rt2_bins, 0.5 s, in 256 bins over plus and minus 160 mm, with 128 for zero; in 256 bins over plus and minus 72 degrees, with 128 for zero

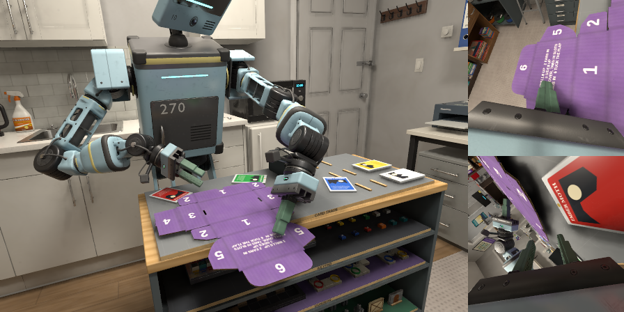R 422 -51 64, 57 68 -46, -62 0 -78, 44. L 715 44 25, 31 -58 -75, -92 0 -38, 0. Base. Camera 1167 -229 343, -89 35 -28, 38 92 -5

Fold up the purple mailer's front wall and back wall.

0 128 128 128 128 128 128 153 128 128 125 128 128 128 255 128 128 128
